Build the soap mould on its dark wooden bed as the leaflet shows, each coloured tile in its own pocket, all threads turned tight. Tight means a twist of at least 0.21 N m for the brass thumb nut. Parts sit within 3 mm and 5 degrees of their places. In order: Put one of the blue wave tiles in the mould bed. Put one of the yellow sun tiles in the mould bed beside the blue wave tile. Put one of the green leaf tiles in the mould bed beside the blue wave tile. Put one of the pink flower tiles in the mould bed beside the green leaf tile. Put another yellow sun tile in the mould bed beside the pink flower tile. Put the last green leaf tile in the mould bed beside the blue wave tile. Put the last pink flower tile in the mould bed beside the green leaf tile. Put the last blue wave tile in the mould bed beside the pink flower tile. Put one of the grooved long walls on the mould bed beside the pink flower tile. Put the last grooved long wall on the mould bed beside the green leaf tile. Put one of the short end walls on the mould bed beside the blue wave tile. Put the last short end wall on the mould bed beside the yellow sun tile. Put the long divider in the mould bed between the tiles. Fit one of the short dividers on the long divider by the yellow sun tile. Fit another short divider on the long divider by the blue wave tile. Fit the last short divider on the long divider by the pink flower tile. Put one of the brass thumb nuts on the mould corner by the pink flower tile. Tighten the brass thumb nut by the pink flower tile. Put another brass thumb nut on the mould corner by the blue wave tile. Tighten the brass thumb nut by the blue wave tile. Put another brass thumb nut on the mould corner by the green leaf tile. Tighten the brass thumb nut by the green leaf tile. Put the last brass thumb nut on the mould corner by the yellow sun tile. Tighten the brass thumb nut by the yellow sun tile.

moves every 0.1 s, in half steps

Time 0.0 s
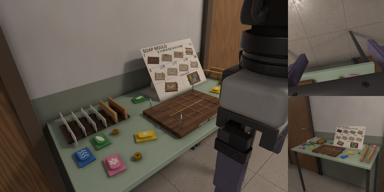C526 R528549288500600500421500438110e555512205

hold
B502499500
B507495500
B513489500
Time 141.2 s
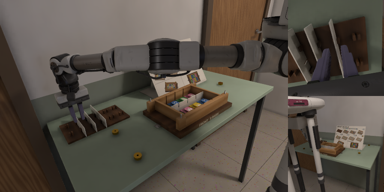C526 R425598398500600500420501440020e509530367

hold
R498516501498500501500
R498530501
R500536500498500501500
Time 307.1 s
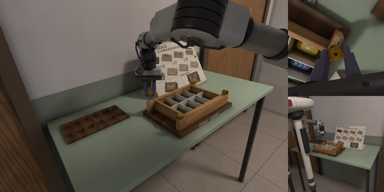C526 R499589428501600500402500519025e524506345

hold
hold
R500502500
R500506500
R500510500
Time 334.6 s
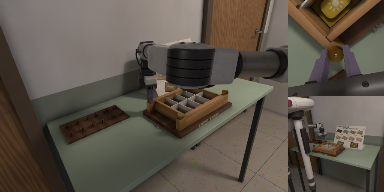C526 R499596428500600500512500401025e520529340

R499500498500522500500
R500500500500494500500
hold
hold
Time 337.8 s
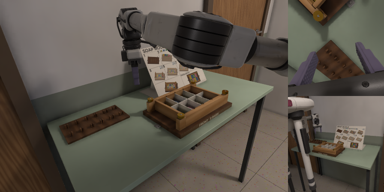C526 R485566417500600500513500401070e523515336

done
